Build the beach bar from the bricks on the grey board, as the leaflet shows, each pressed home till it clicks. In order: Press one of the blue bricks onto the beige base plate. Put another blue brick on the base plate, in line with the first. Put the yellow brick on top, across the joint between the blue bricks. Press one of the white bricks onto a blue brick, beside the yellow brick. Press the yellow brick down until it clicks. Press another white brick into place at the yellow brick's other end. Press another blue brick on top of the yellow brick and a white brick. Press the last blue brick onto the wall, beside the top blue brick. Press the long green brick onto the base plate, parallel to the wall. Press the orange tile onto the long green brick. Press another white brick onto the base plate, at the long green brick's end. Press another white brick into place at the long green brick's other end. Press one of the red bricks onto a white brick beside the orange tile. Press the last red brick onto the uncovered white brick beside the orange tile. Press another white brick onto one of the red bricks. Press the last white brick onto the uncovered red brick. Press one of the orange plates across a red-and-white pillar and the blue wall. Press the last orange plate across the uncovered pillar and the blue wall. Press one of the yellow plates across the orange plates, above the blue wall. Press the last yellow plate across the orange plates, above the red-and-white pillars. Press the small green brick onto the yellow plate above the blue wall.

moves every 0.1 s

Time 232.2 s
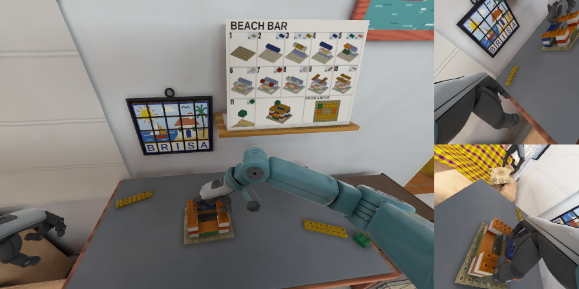C535 R501616323499600501403499522027t516518607i516576608m506544574e589582300 L404601291501600501485501401026t515482624i515425625m507456574e368547201 E484534

R564502497499532500500
R564504497499533500500
R564506497499533499500
R564509497500533499500
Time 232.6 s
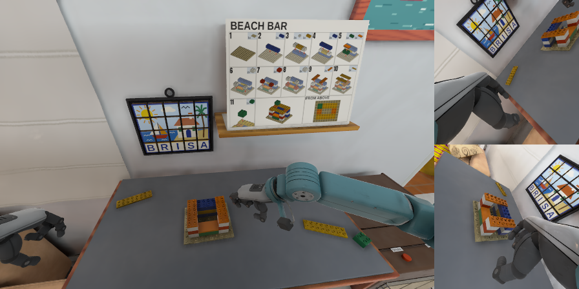C535 R528618321499600500423500564028t516517607i516576608m506544574e613576284 L404601291501600501485501401026t515482624i515425625m507456574e368547201 E484534

R564511497500532500500
R564512497499532500500
R564512497499533500500
R564514498500533500500
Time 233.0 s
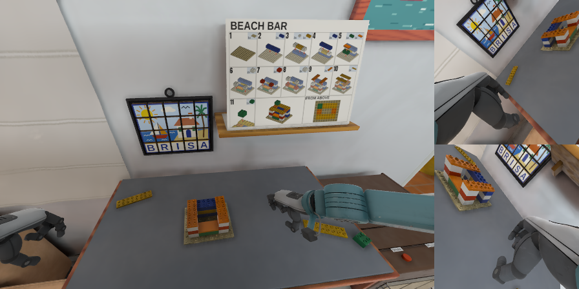C535 R554623320499600500461499592028t516517607i516576608m506544574e628557270 L404601291501600501485501401026t515482624i515425625m507456574e368547201 E484534

R563515497500532500500
R563516497499532500500
R561516498499532500500
R554516498500528499500
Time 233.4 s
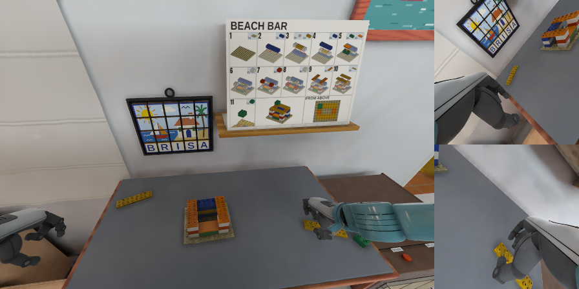C535 R577628319499600500499500600028t516517607i516576608m506544574e630539264 L404601291501600501485501401026t515482624i515425625m507456574e368547201 E484534

R544515498500523499500
R529512499500515500500
R515508499500508500500
R506504499
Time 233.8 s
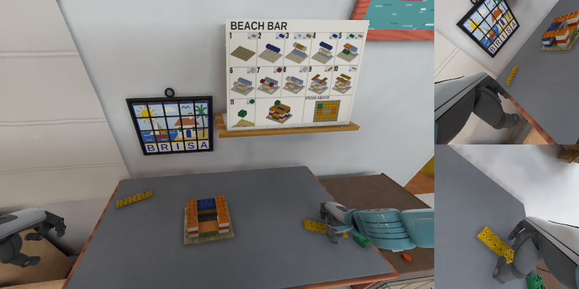C535 R591634318499600500523500597028t516517607i516576608m506544574e630537263 L404601291501600501485501401026t515482624i515425625m507456574e368547201 E484534

R501502500500501499500
hold
hold
hold
R500502500
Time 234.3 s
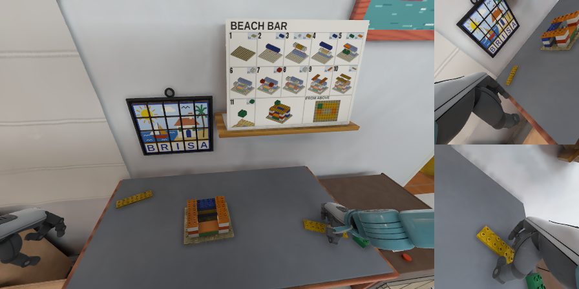C535 R591634318500600500524500597028t516517607i516576608m506544574e630537263 L404601291501600501485501401026t515482624i515425625m507456574e368547202 E484534

R500504501
R500507501
R499509500
R500508500
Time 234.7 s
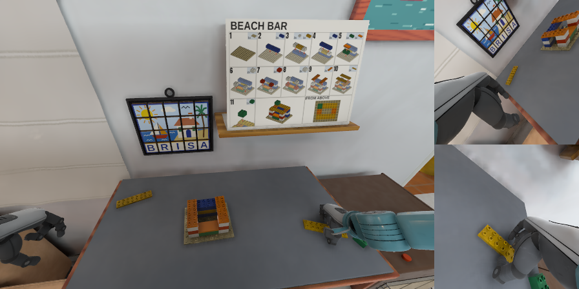C535 R591636319500600500524500597028t516517607i516576608m506544574e631540264 L404601291501600501485501401026t515482624i515425625m507456574e368547202 E484534

R500505500
R500503499
hold
hold
Rt501505500i501495500
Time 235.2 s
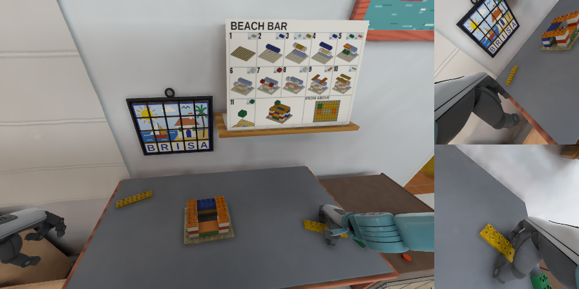C535 R591637319500600500524500597027t516517606i516576607m506544574e631541264 L404601291501600501485501401026t515482624i515425625m507456574e368547202 E484534

hold
hold
Ri500496501
Rt500502500i500496501
